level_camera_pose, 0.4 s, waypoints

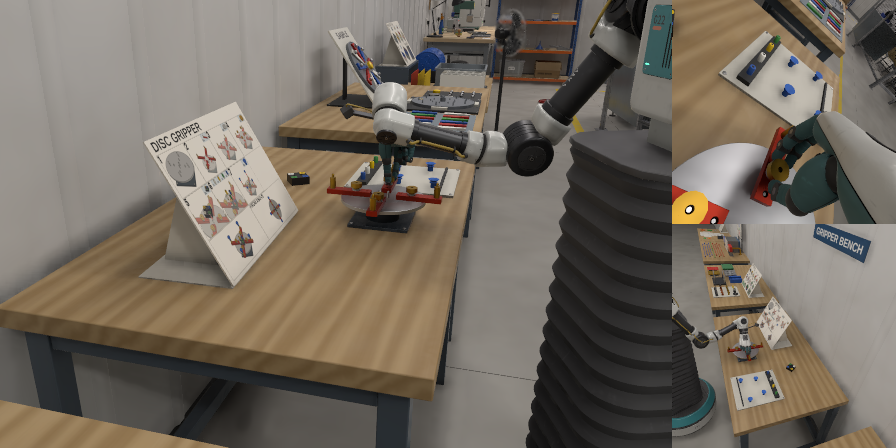R 134 417 1394, 0 100 0, 29 0 96, 19, tips 14 28 124, 24 62 125, 6 62 125, -10 43 56, -22 42 51. Base. Camera 1327, 0 36 93, 100 -1 0
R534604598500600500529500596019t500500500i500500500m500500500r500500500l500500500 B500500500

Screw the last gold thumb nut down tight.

R533604598500600500517500599021t500498500i500502500m500502500l501500500
